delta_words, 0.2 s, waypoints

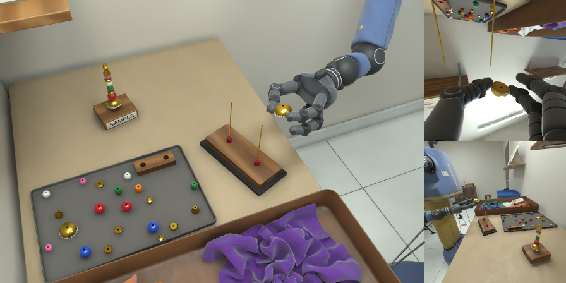R 154 625 645, -71 -13 -69, 70 2 -72, 37, tips 0 -16 177, 15 51 178, -15 36 182. Base. Camera 820, 1 75 66, 100 -1 0

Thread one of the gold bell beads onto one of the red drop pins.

R left 10 tipaway 5 cw 1 tipleft 5 close 15t500505499i500500499m500490499
